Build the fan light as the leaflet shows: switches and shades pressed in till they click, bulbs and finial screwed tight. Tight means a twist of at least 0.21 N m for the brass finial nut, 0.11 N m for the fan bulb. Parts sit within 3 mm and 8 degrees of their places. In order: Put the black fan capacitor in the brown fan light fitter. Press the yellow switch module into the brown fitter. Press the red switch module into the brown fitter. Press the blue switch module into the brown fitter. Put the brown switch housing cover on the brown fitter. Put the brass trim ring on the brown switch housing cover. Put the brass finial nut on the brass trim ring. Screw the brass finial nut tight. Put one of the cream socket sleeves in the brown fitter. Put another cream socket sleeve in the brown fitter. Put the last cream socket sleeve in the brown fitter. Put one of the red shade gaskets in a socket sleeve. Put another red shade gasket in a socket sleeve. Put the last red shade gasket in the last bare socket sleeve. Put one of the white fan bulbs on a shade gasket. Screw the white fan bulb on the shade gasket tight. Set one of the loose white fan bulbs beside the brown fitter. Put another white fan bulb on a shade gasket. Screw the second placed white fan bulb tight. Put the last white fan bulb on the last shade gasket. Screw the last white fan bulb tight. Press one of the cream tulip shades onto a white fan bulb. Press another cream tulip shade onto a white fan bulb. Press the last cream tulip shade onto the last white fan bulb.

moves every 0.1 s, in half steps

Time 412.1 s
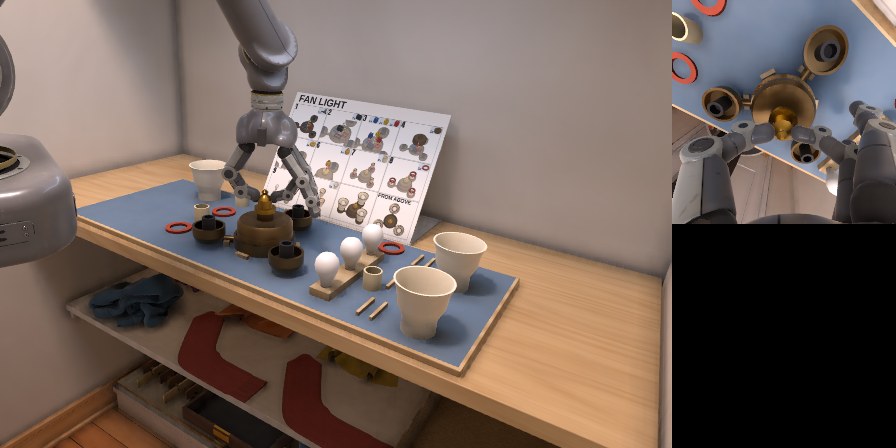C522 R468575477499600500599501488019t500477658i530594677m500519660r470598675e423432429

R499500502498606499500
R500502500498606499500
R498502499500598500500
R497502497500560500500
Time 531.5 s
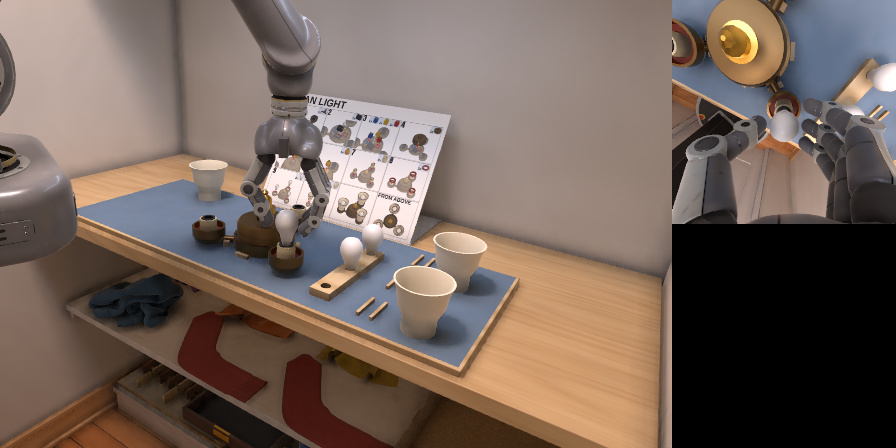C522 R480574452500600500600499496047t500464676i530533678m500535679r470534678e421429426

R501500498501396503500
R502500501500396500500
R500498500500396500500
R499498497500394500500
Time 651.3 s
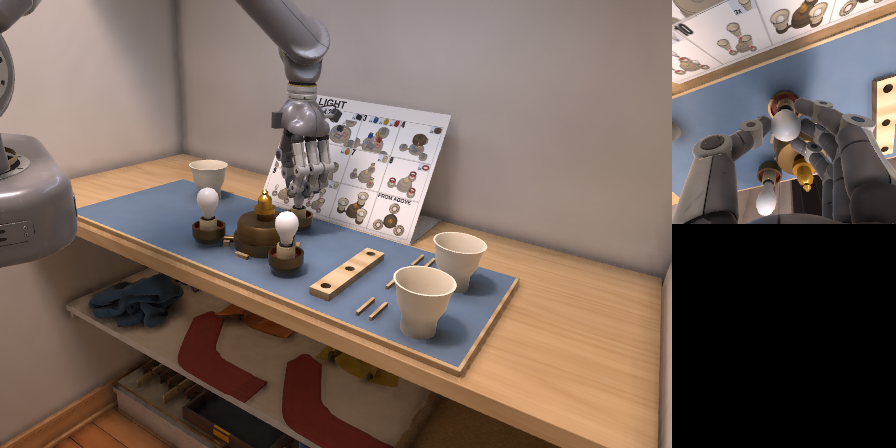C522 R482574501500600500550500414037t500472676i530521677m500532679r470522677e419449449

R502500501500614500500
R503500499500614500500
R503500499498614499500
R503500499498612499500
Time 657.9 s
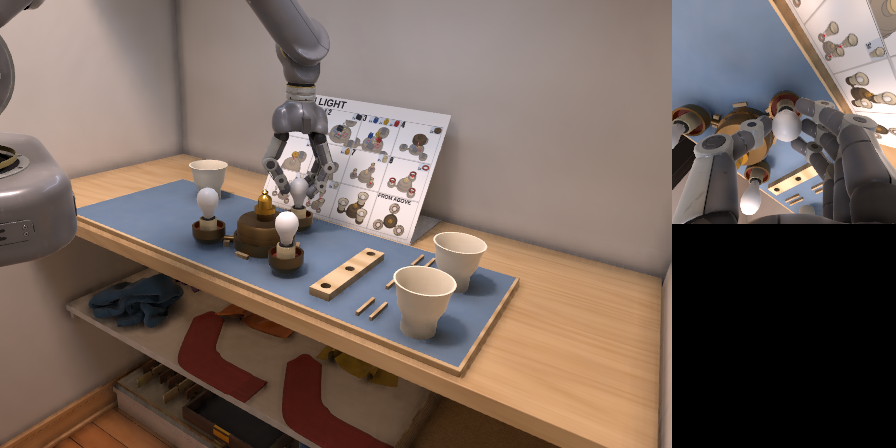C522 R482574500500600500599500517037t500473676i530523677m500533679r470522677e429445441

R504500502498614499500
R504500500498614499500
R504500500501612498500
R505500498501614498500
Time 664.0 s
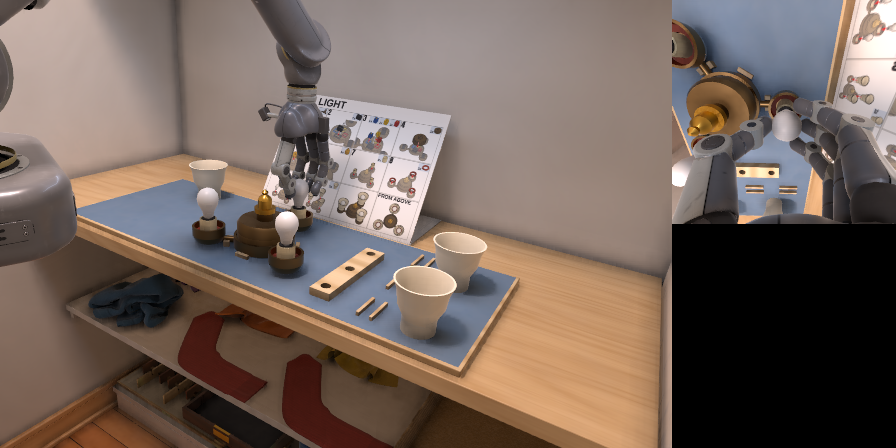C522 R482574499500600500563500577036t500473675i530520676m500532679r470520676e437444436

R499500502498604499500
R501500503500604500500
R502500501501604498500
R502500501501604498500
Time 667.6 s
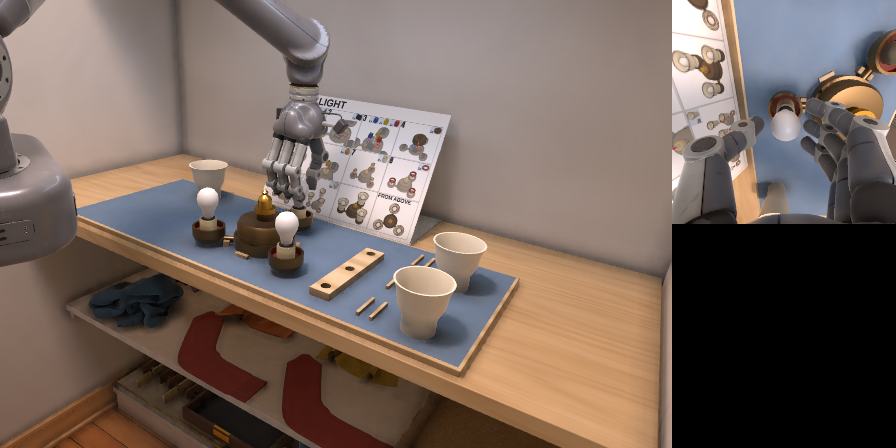C522 R483574500500600500443500418058t500459676i530539678m500540678r470539678e408457457

R494470504500498500500t500476500i500525500m500524500r500525500
R484460510500492500500t500480500i500520500m500519500r500520500
R461464528500478500500
R435474550500462500500
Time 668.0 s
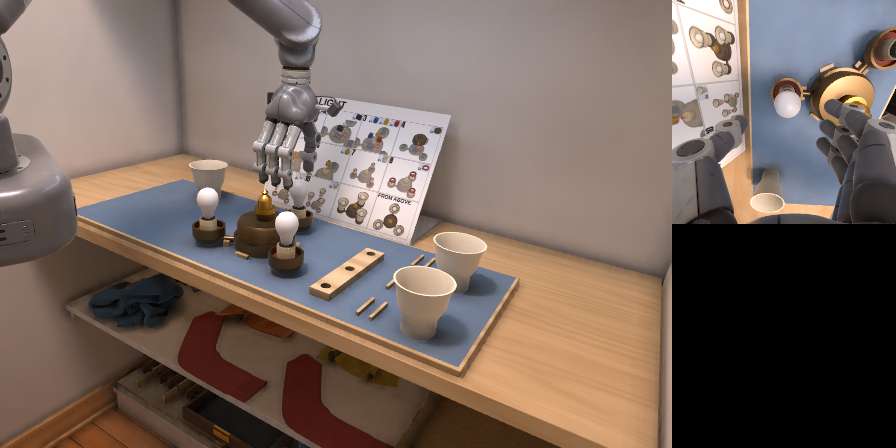C522 R477566505500600500454500411100t500437676i530562678m500561678r470562678e405453455

R409488568498448499500t500497500
R393496580498438499500
R386500586500434500500m500501500
R385502588500432500500
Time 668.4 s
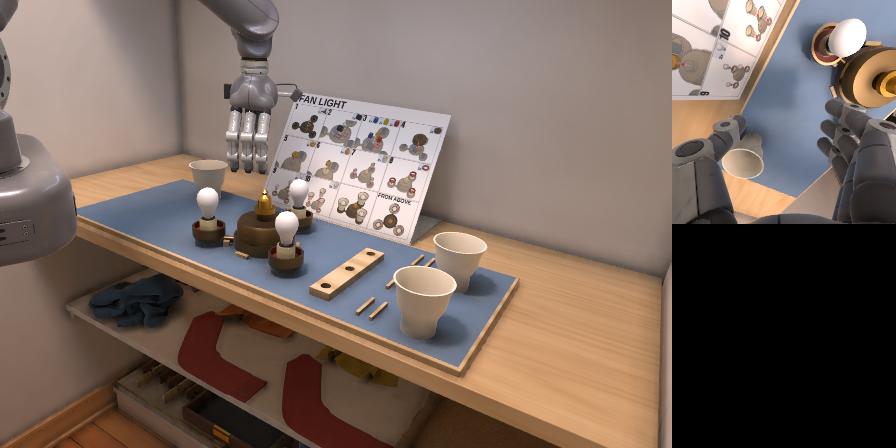C522 R453565523500600500501500400103t500436676i530562678m500562678r470562678e397452455

R383506587500432500500
R386512584501436503500
R404520570501446503500
R426524556502456501500
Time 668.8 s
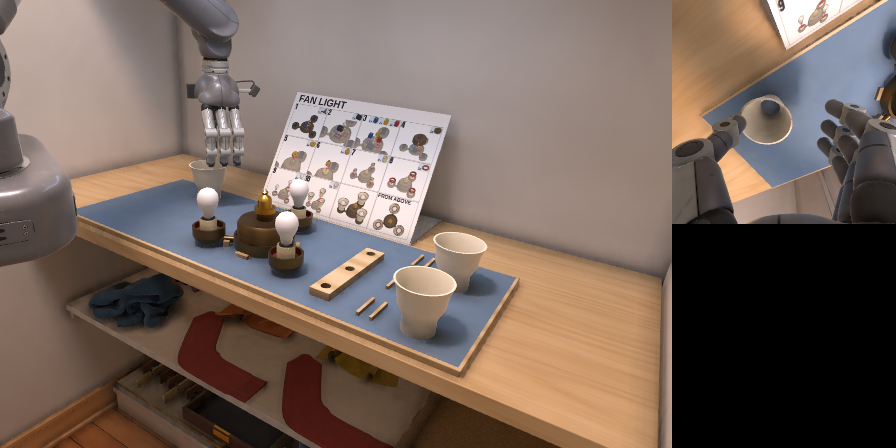C522 R429569540500600499545499411103t500436676i530562678m500562678r470562678e391458458

R453518536502472501500
R477510516502488501500
R494504504
R500500500502500501500
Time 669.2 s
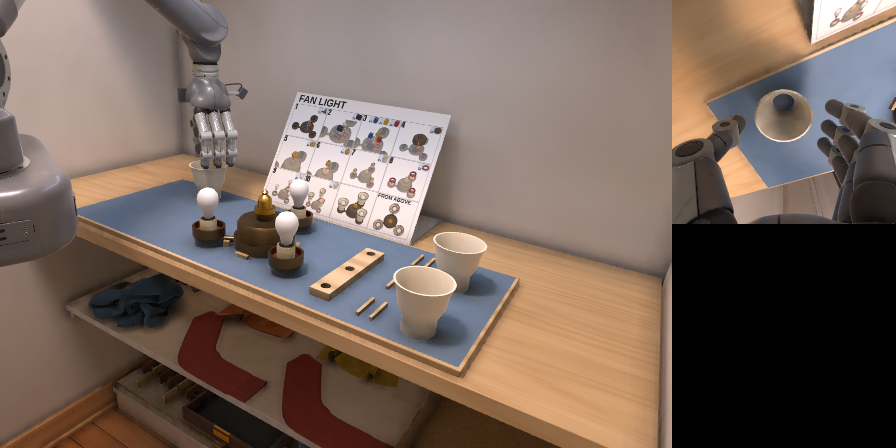C522 R424571543500600499554499416103t500436676i530562678m500562678r470562678e389462460

hold
hold
R499514502
R496530505
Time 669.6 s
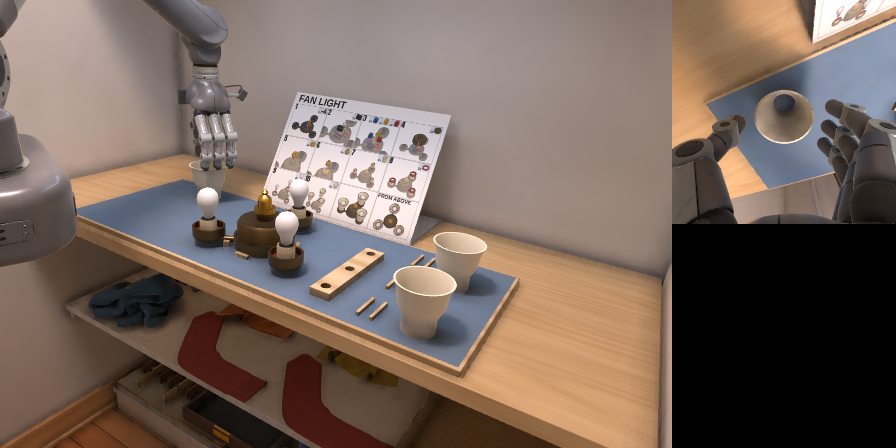C522 R424573544500600500554500416103t500436676i530562678m500562678r470562678e389462461

R497542503
R500546500
R501542498
R500532500
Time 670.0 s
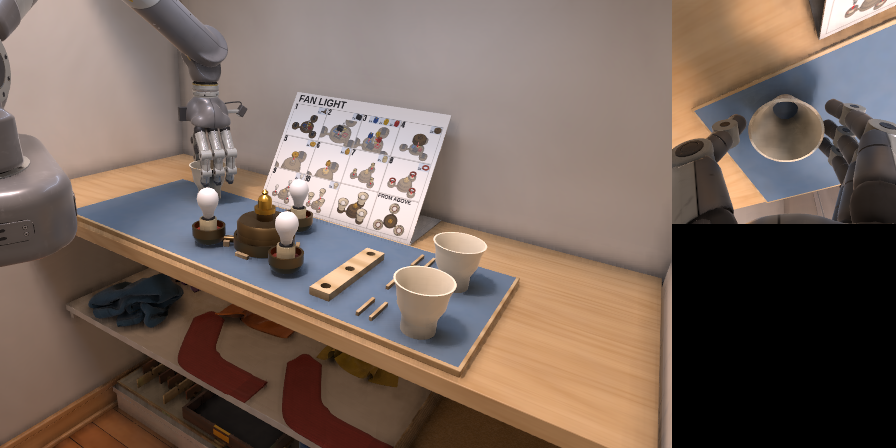C522 R424582544500600500554500416103t500436676i530562678m500562678r470562678e390467463

R500520500
R500510500
hold
hold
hold
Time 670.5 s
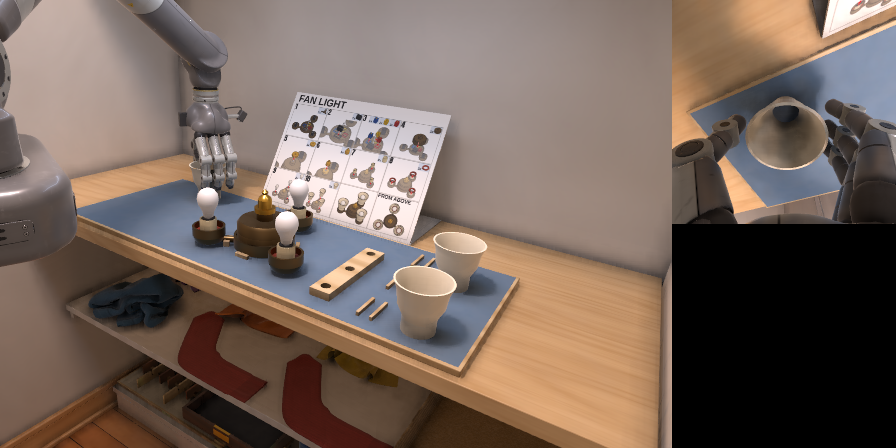C522 R424585544500600500554500416103t500436676i530562678m500562678r470562678e390469464

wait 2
Rt500509500i500491500m500492500r500491500
Rt500512500i500488500m500489500r500488500
Ri500488500m500489500r500488500
Rt500507500i500488500m500488500r500488500
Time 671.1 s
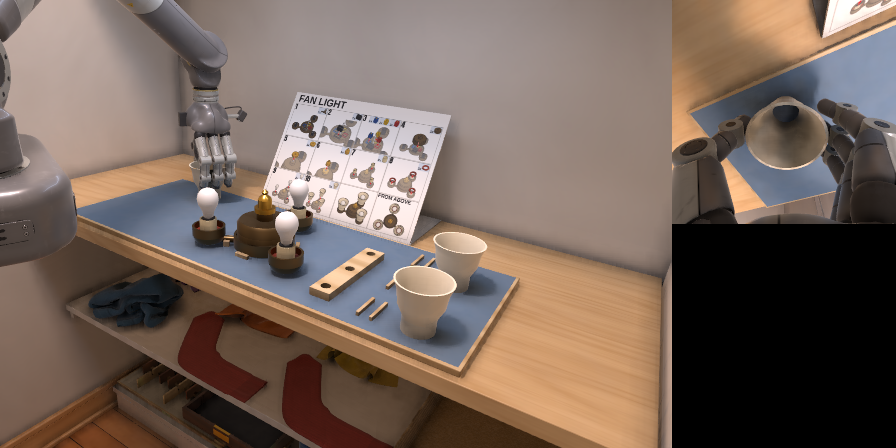C522 R424585544500600500554500416083t500446676i530551678m500552678r470551678e390469464

Rt500504500i500488500m500488500r500488500
Rt500504500i500488500m500500499r500488500
Rt500511500i500488500m500504500r500488500
Rt500510499i500498499m500494499r500498499
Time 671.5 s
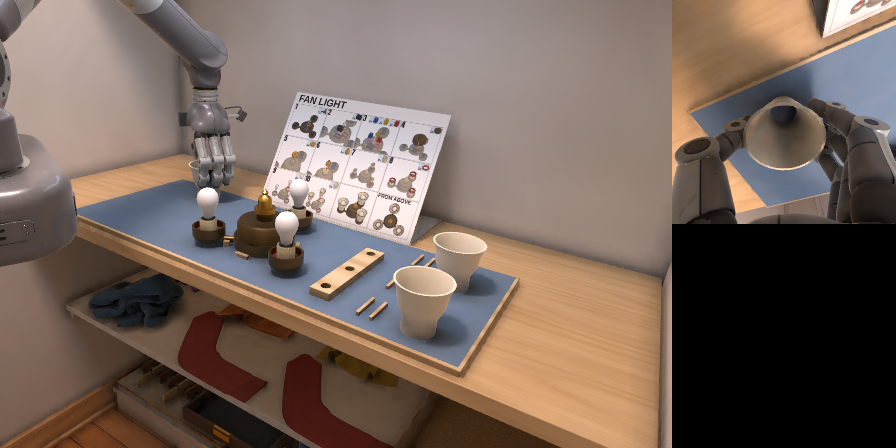C522 R424585544500600500554500416074t500452676i530537678m500549678r470537678e390469464

Rt500522496i500492498m500483498r500492498
Rt500529493i500488497m500478497r500486497
R501496498t500527493i500487497
R501490498t500528493i500486497m500476497r500484497
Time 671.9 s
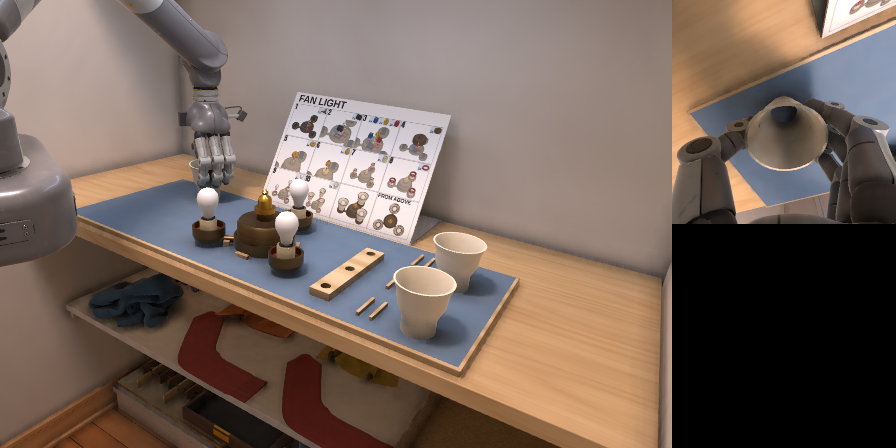C522 R424584544500600500554500416068t500455675i530535677m500547678r470537678e390468464

R510470492
R530444478
R556418460498500499500
R584400437
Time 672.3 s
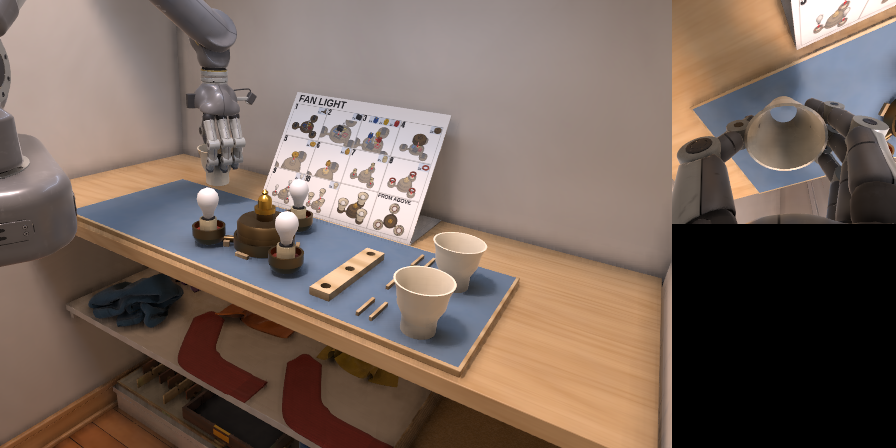C522 R431573539501600500554500416068t500455675i530535677m500546678r470536678e392460459

R601400423498502499500
R612414415496502498500
R613440411
R614468414496502500500
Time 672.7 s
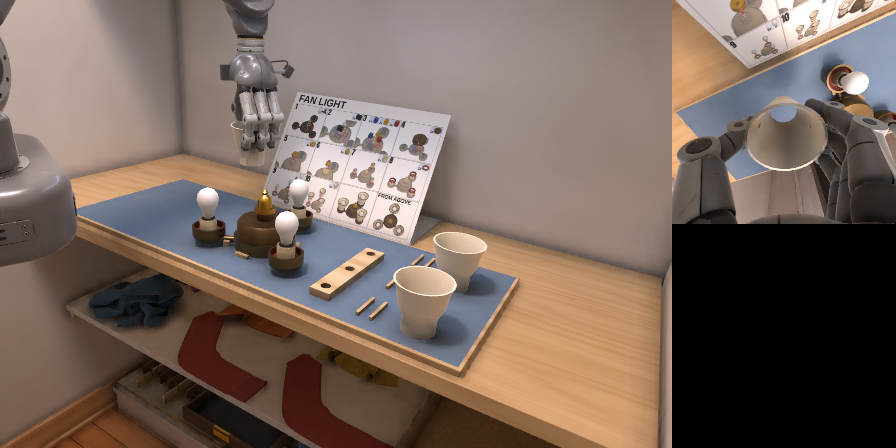C522 R457554519501600499553498415068t500455675i530535677m500546678r470536678e401445449

R614486414494502499500
R608496418
R588500433496502498500
R562502451
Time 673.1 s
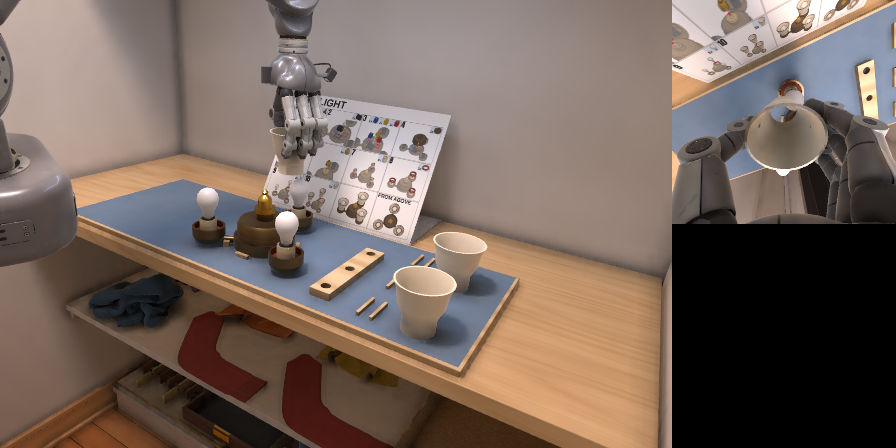C522 R479553503502600496552496415068t500455675i530535677m500546678r470536678e412442445

R537502473
R516502490
R503502497
hold
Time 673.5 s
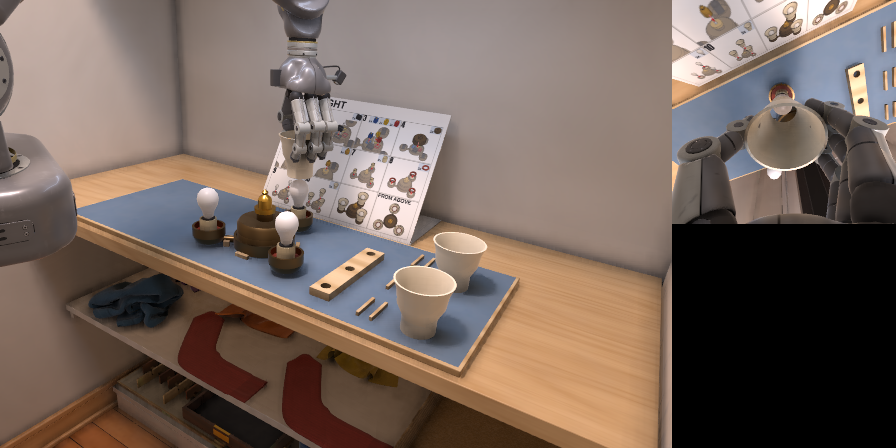C522 R482554500502600496552495415068t500455675i530535677m500546678r470536678e414442444

hold
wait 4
R499506502
R499514502
R498532499502500496500
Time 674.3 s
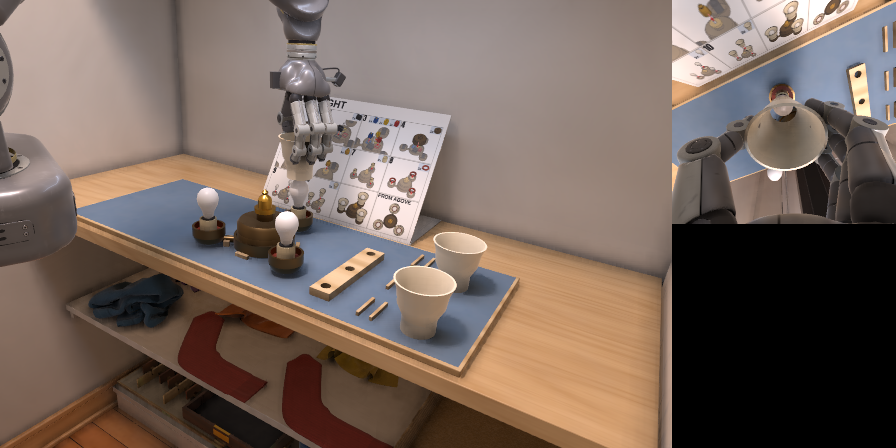C522 R482555501502600496552495415068t500455675i530535677m500546678r470536678e414443445

R497548497503500493500
R495558497507500490500
R495558497509500486500
R495550496509500486500
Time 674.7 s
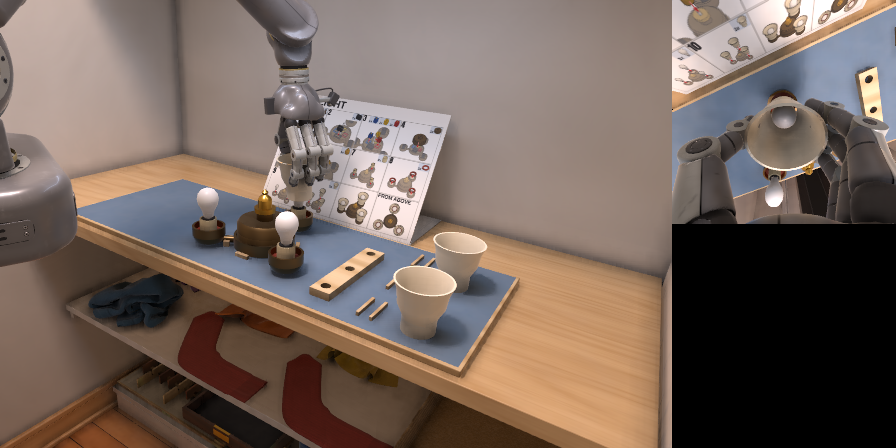C522 R482568500509600500551495414068t500455675i530535677m500546678r470536678e412445447

R495540496507500490500
R497528497
R500518500
R500510500501500498500
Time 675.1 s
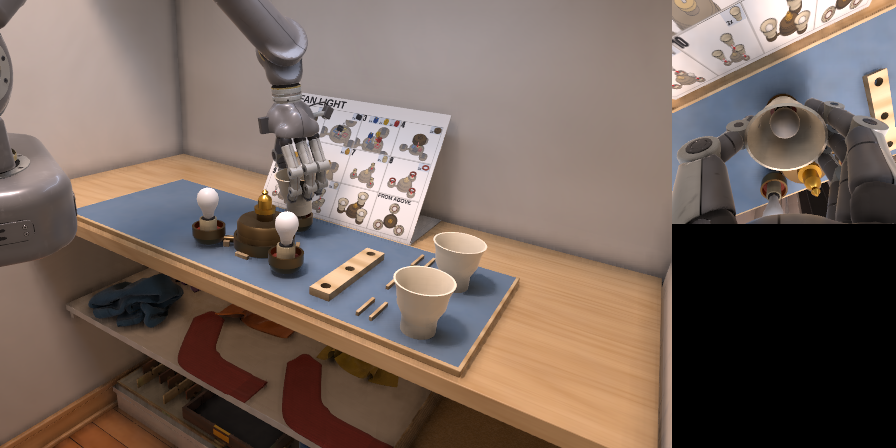C522 R481575500514599503551495414068t500455675i530535677m500546678r470536678e411446449

R498506499
R495504496500500500500
R495502496499500502500
R500502500497500507500
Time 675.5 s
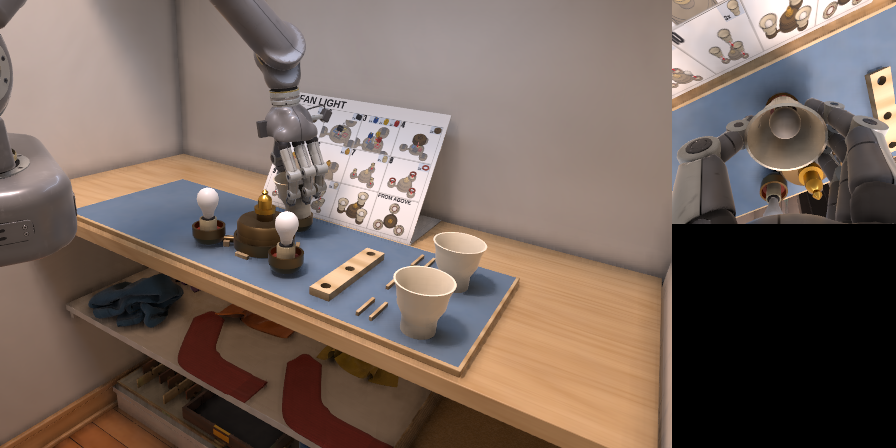C522 R481576499514599503551495414068t500455675i530535677m500546678r470536678e411446449

R506502505492500512500
R510504507491500516500
R511506505491500516500
R507502503
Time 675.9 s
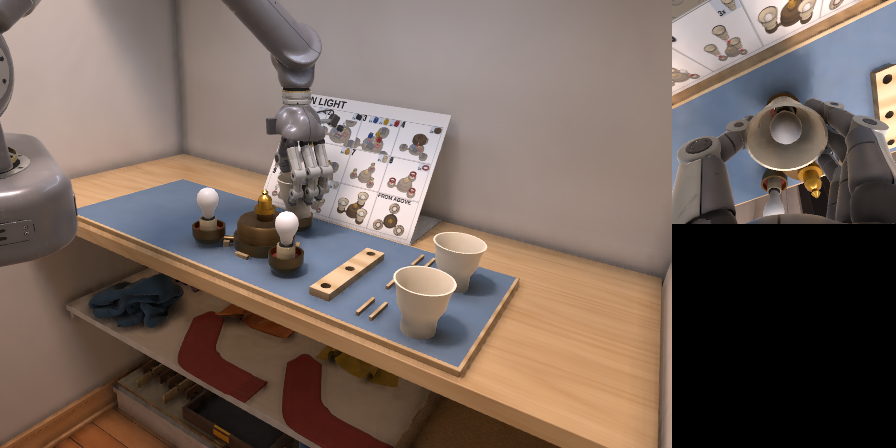C522 R482577500503600496552495415068t500455675i530535677m500546678r470536678e417451451

hold
R500498500
hold
hold
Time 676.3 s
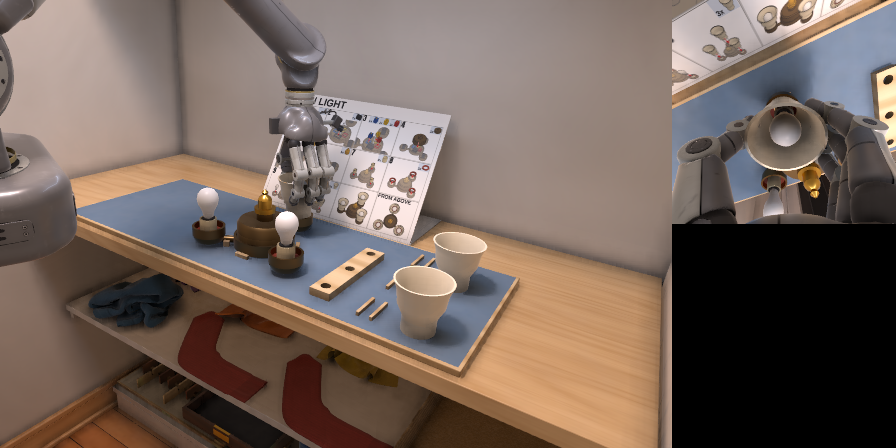C522 R482577500503600496552495415068t500455675i530535677m500546678r470536678e418452452

hold
R500504500i500488498m500476495
R500512500
R500516500
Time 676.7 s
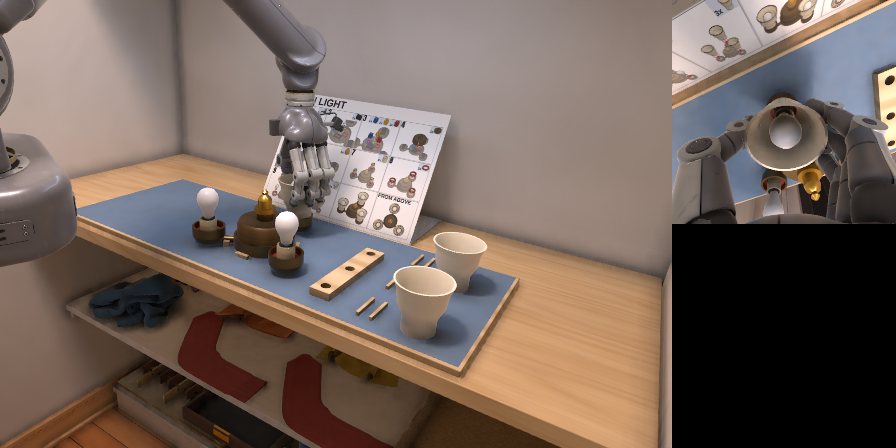C522 R482578501503600496552495415068t500455675i530535677m500546678r470536678e418453452

R500516500
R500522500
R500526500
R501526498t500529493i500487497m500477497r500486497
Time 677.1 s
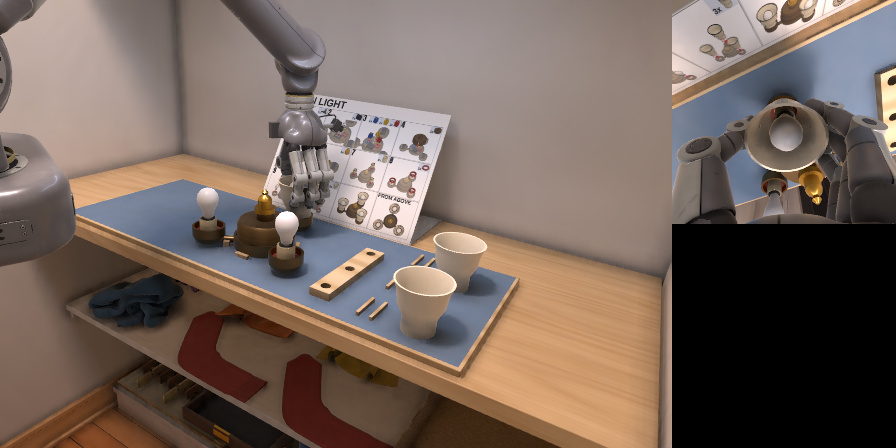C522 R482579501503600496552495415068t500456675i530535677m500547678r470536677e418453453

R501522498
R501512498
R501502498
R501500498
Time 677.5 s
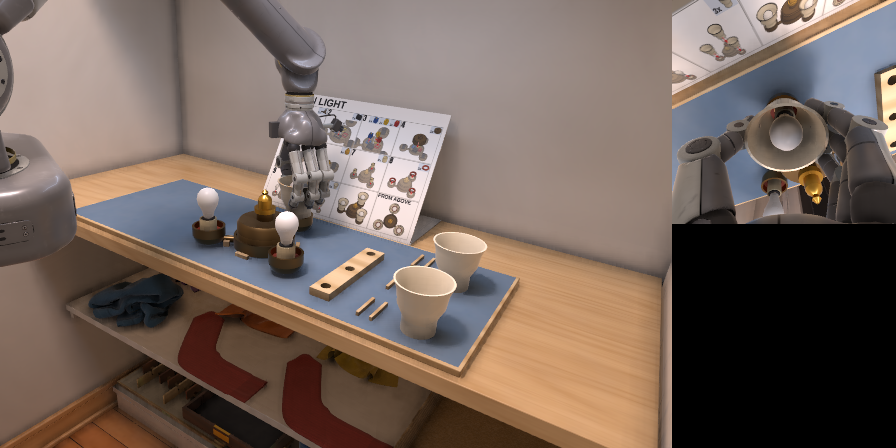C522 R482579501503600496552495415068t500456675i530535677m500547678r470536678e418453452

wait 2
Rt500515498i500494499m500488499r500493499
R500498500t500501500i500499500m500500501r500499500
Rt500499500i500501500m500501500r500501500
R500498500t500498500i500503500m500503500r500503500
R500496500t500497500i500504500m500503500r500504500
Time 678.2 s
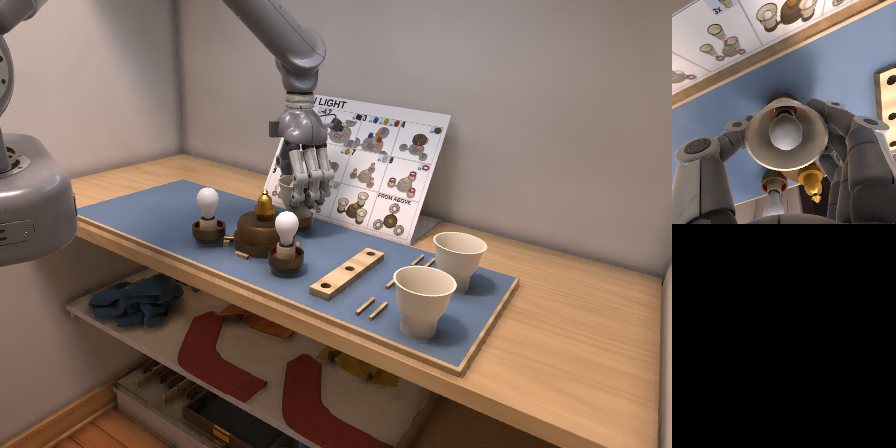C522 R482578500503600496552495415074t500453675i530537678m500549678r470539678e418453452

R500494500t500493500i500513500m500508500r500512500
R500488500t500483500i500522500m500515500r500521500
R500482500t500483500i500522500m500515500r500521500
R500464500t500488500i500514500m500508499
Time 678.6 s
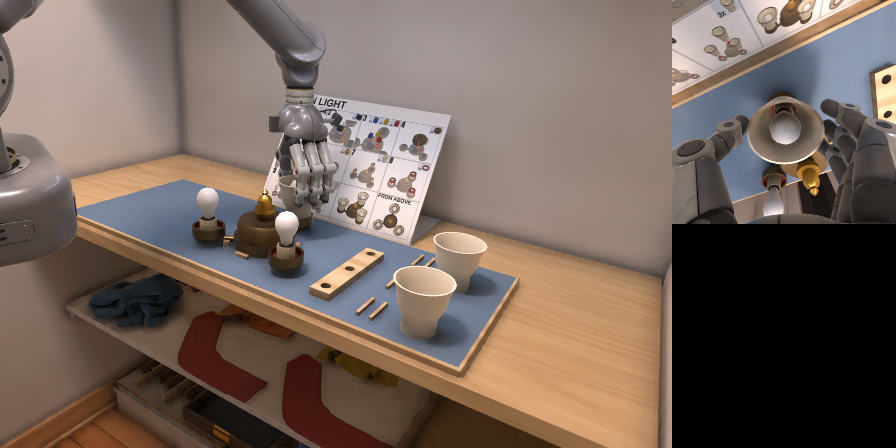C522 R482575500503600496552495415103t500438676i530559678m500564679r470559678e417451451

R503446499t500495500m500500499
R507442494
R517450488
R540470470499500502500
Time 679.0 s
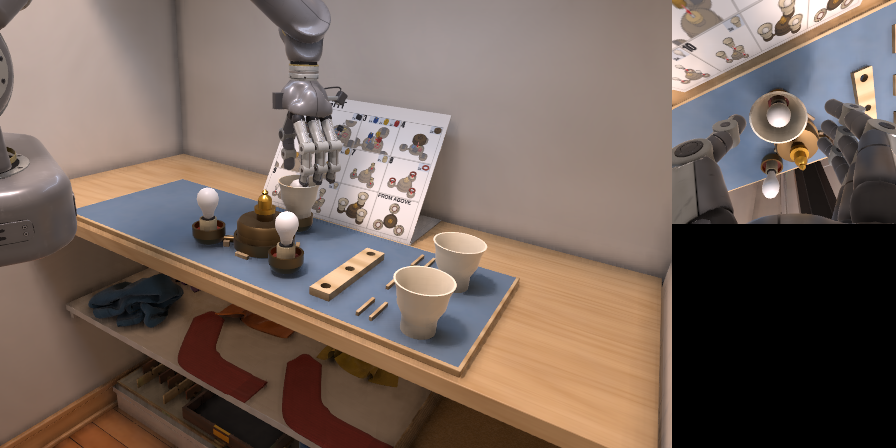C522 R484564499503600496552495415104t500435676i530562678m500563678r470562678e416446447

R567488450501500503500
R594498429e553504485
R610500414502500501500
R617500409502500501500
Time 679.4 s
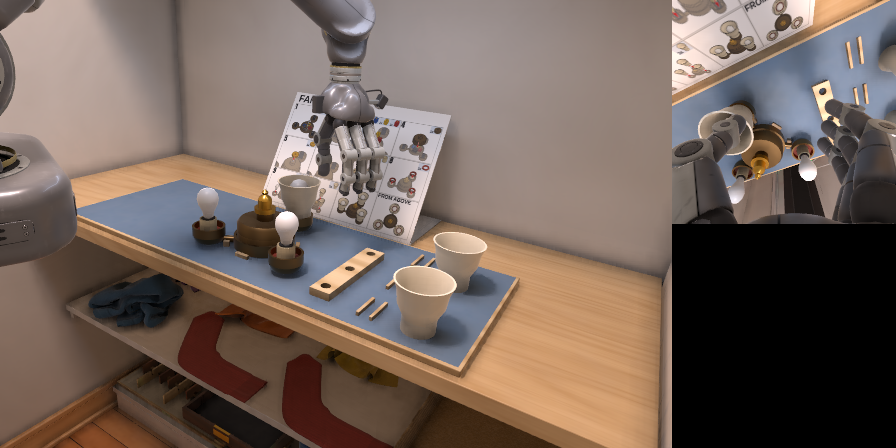C522 R504563485502600497552496415104t500435676i530562678m500562678r470562678e428446443

R620500406502500501500
R621500408502500501500
R621504408502500501500
R619512409
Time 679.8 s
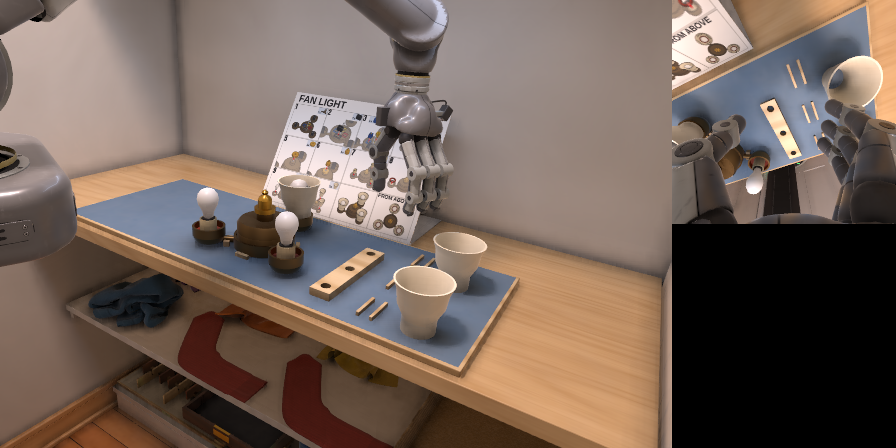C522 R531563465500600498552498415104t500435676i530562678m500562678r470562678e446451436

R614520410503500499500
R599528424503500499500
R578532441503500499500
R547524464
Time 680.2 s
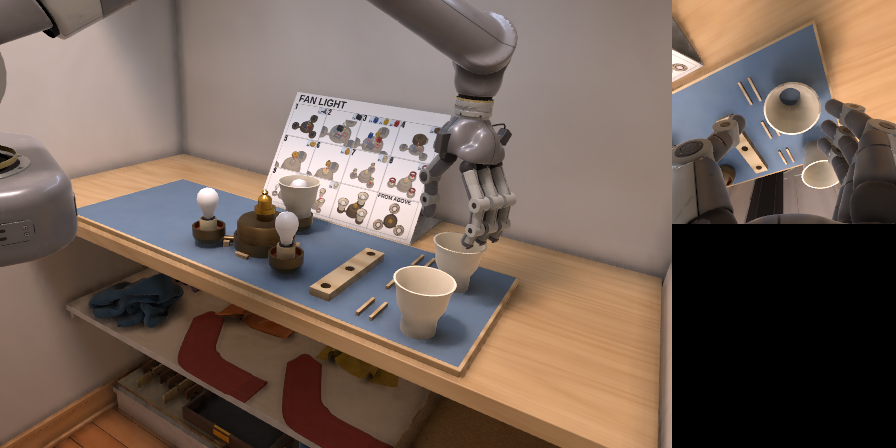C522 R554570446499600499552500415104t500435676i530562678m500562678r470563678e464462429

R523512484
R506504496
hold
hold
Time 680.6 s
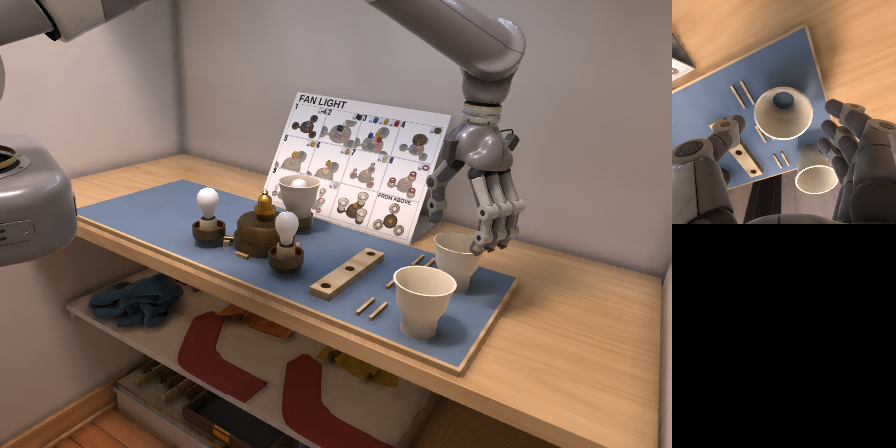C522 R556570445500600500552500415104t500435676i530562678m500562678r470563678e466464427

hold
hold
hold
R499500502
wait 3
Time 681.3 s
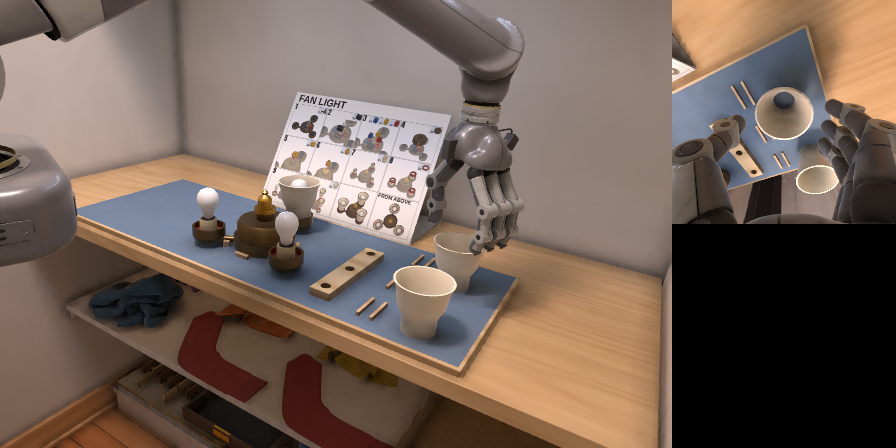C522 R556570446500600500552500415104t500435676i530562678m500562678r470563678e466464428

R501514503
R499532506
R500544504
R499548502
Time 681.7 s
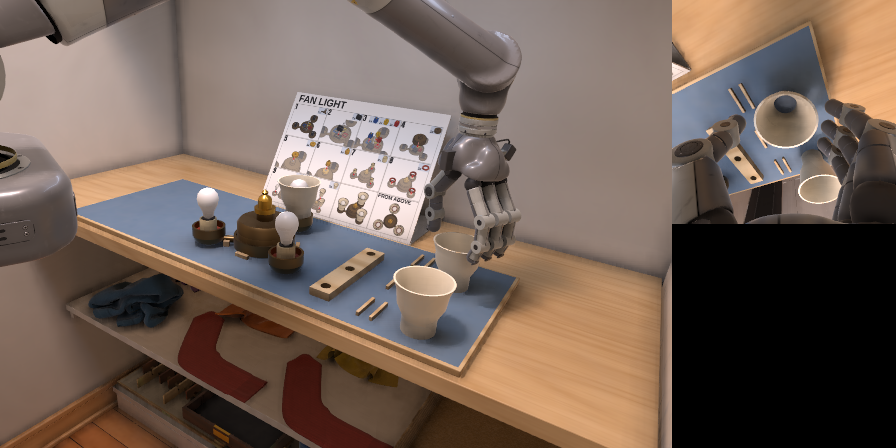C522 R556576446500600499552499415104t500435676i530562678m500562678r470563678e467467429

R500542500
R500532500
R500520500
R500510500
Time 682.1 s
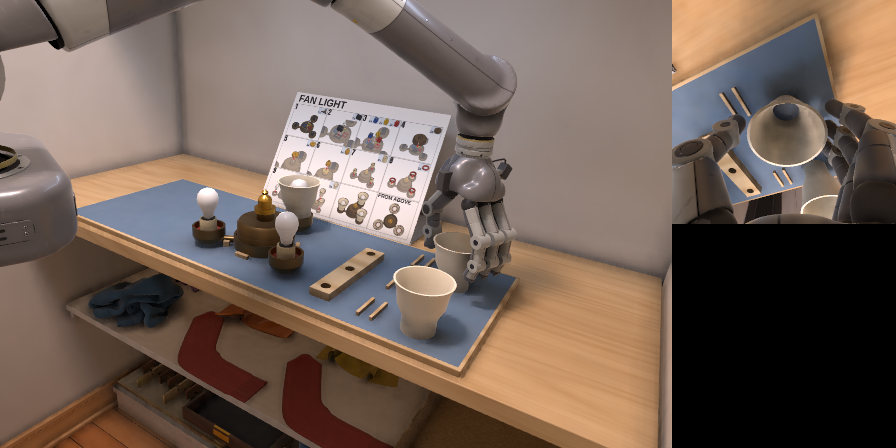C522 R556584447500600500552500415104t500435676i530562678m500562678r470563678e469471429

hold
hold
hold
Rt500512500i500492500m500491500r500492500
Rt500515500i500488500m500487500r500488500
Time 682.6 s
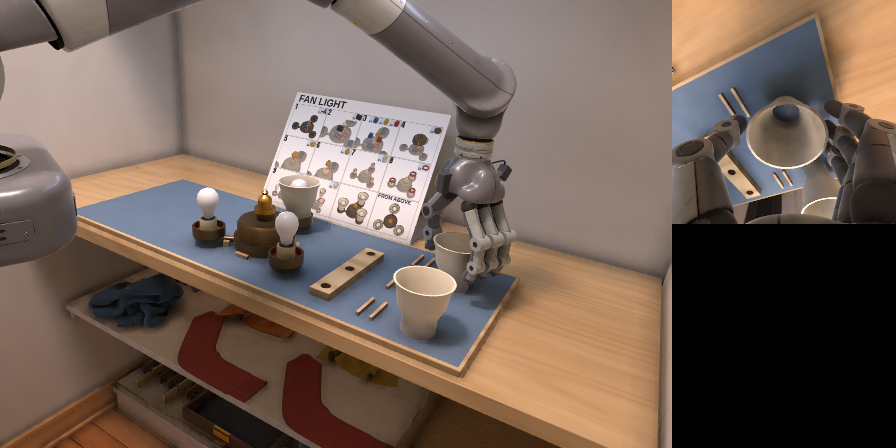C522 R556584447500600500552500415100t500437676i530561678m500561678r470561678e469471429

Ri500488500m500487500r500488500
Rt500506500i500488500m500488500r500488500
Ri500488500m500488500r500488500
Rt500505500i500488500m500502500r500488500
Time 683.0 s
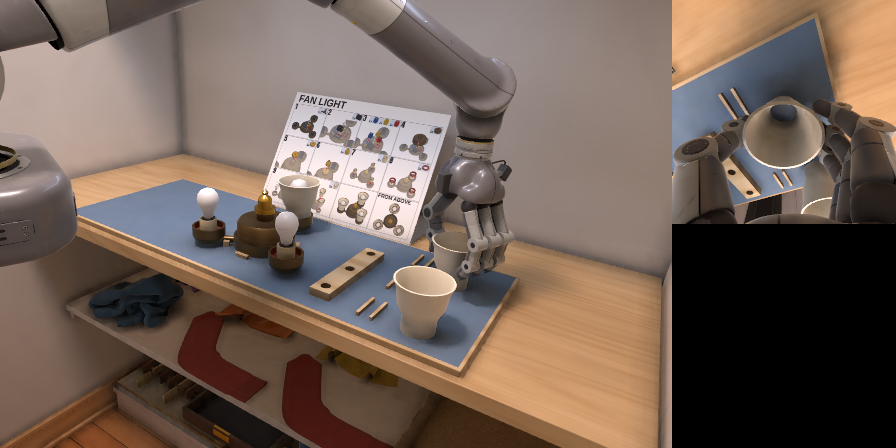C522 R556584446500600500552500415075t500448676i530543678m500546678r470544678e469471429

Rt500499500i500488500r500488500
Rt500505500i500499500m500496500r500499500
Rt500518498i500494499m500486499r500494499
Rt500529494i500490497m500480498r500490497
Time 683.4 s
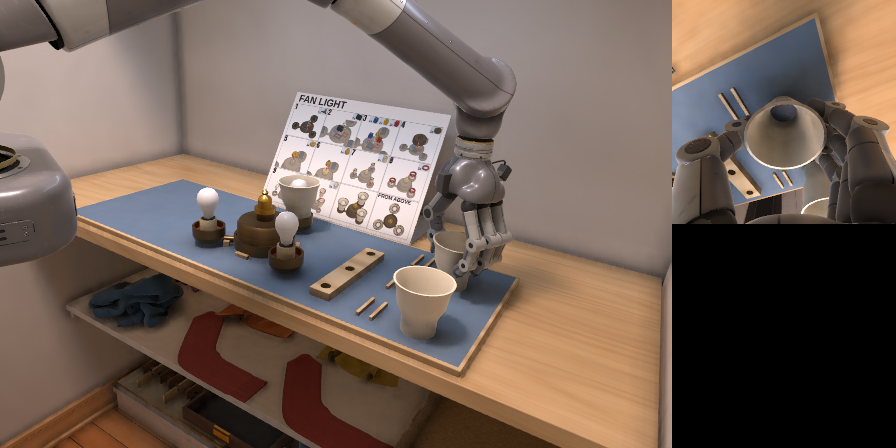C522 R556584447500600500552500415071t500453676i530537678m500548678r470537678e469471429

R500498500t500530493i500487497m500479497r500488497
R498492499t500530493i500485497m500475496r500486497
R487470500
R468444503
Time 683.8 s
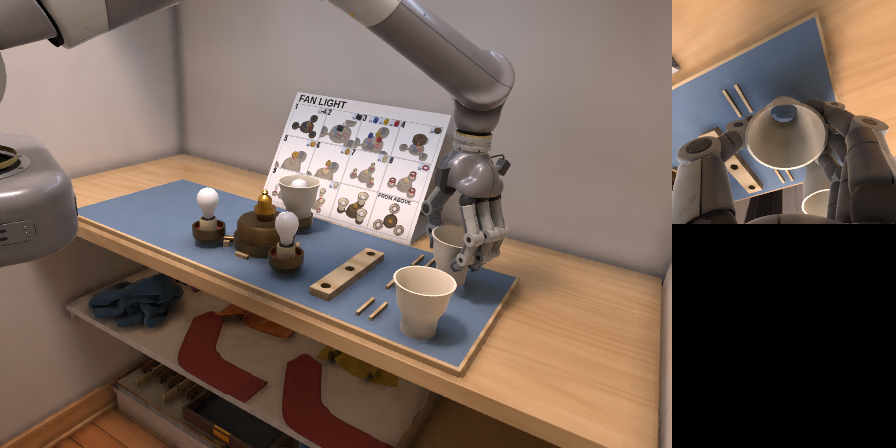C522 R555582446500600500552500415069t500455675i530536678m500547678r470536678e467469429

R440418506t500529493
R409400507498498499500
R385396511
R370404510497498501500
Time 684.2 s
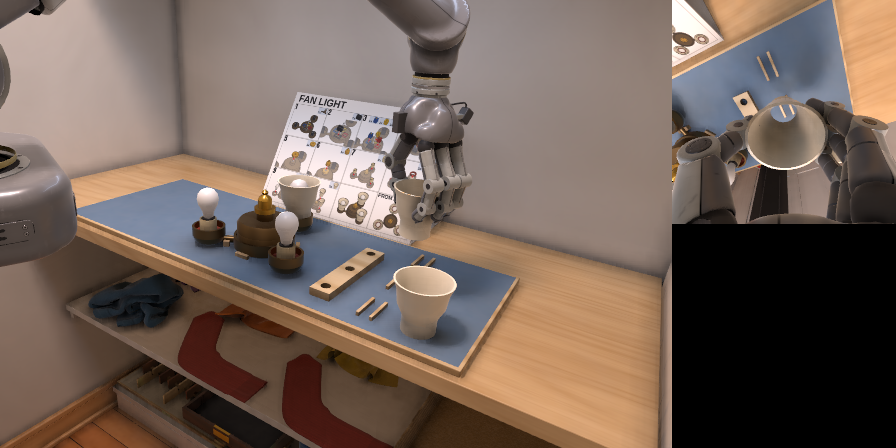C522 R532559448502600500553499415069t500455675i530536678m500547678r470536678e449446429

R364424512495498502500
R363452512495498502500
R363478512495496502500
R363496512
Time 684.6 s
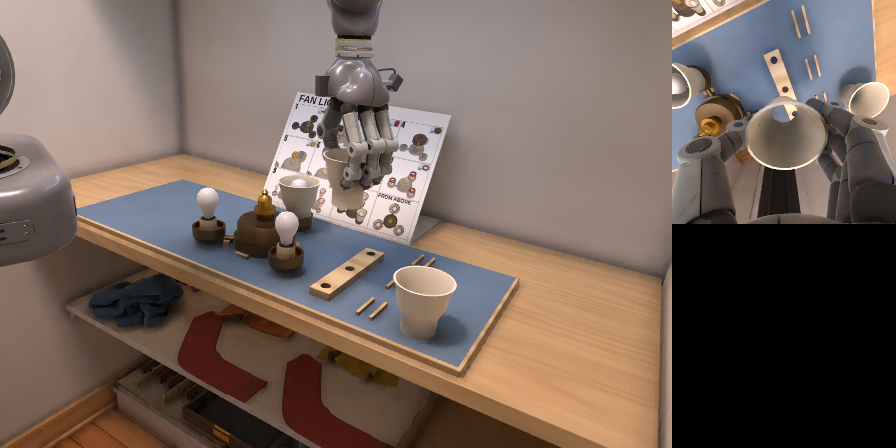C522 R506550450503600498555497416069t500455675i530536678m500547678r470536678e425429422

R374508510497498501500
R393516508497498501500
R422518506
R456512504
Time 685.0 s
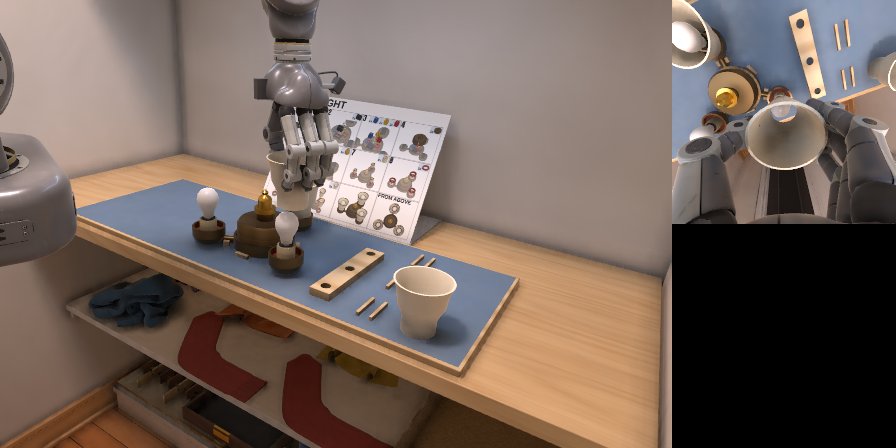C522 R481553452503600497556496417069t500455675i530536678m500547678r470536678e413422416

R481506502
R494502499
hold
hold
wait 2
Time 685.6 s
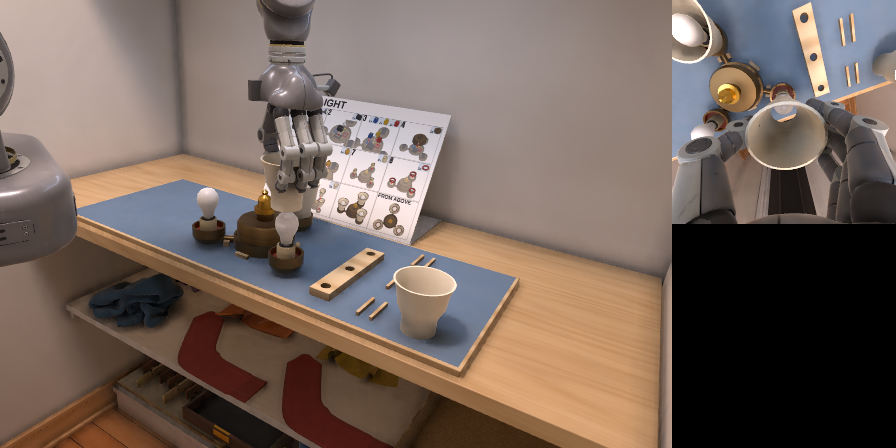C522 R480554452502600497556496417069t500455675i530536678m500547678r470536678e412422416

R500506500
R500514500501500498500
R498532499502500496500
R496546498503500493500
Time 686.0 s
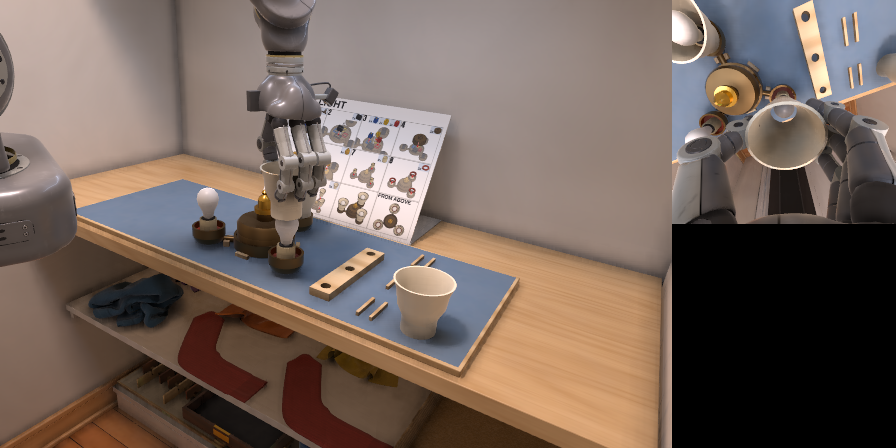C522 R480557452504600497556496417069t500455675i530536678m500547678r470536678e413423418

R497556497508500488500
R495560496511500485500
R494550495509500486500
R495540497507500490500
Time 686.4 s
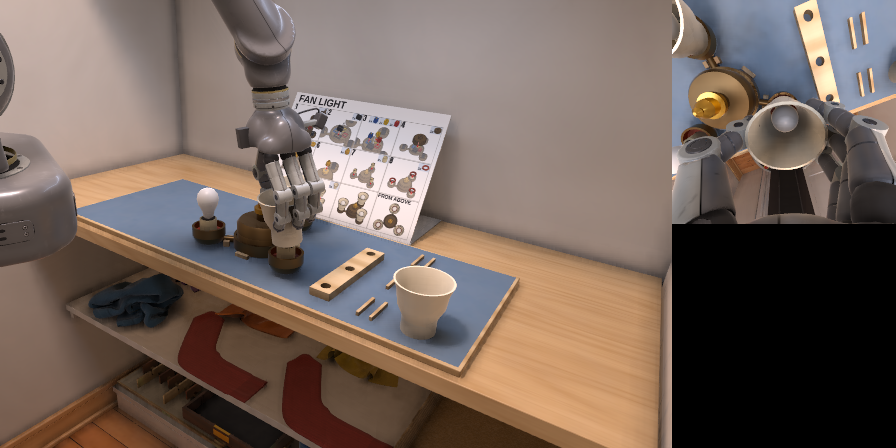C522 R479571451514599503555495417069t500455675i530536678m500547678r470536678e414425421

R496528498
R499518497
R500510500
R498506499
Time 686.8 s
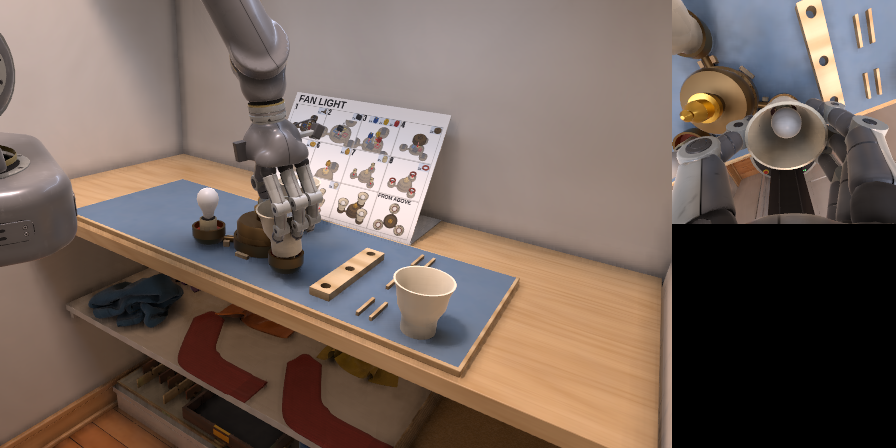C522 R479575451515599505555496417069t500455675i530536678m500547678r470536678e416426423

R495504496
R495504496499500502500
R500502500495500506500
R506504505492500512500
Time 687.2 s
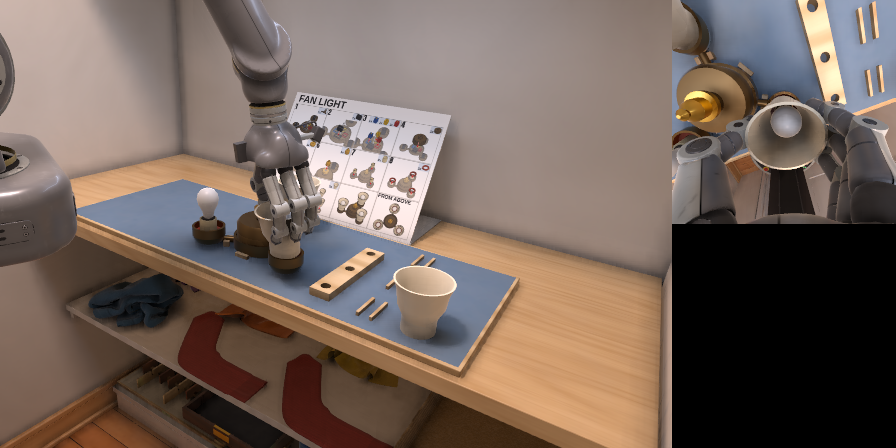C522 R478576451513599503555495417069t500455675i530536678m500547678r470536678e417427424

R510504507491500516500
R510504507491498514500e515524529
R506502505494500508500
hold
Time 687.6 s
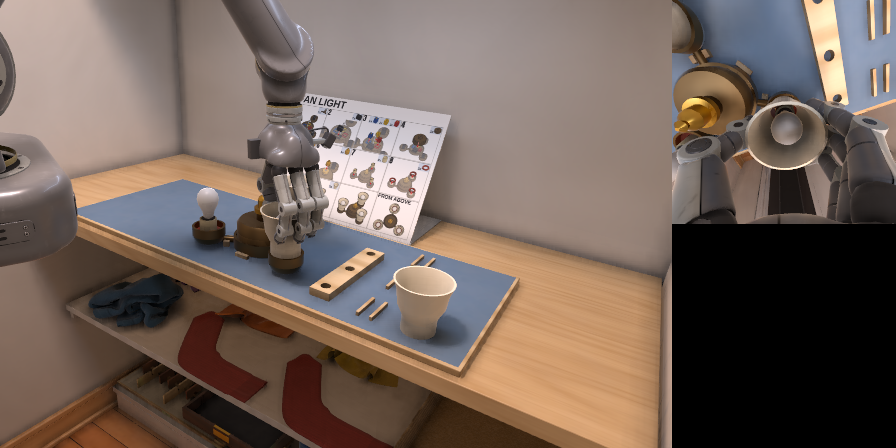C522 R480577452503600497556495417069t500455675i530536678m500547678r470536678e420431429

hold
hold
R500506500
R500512500
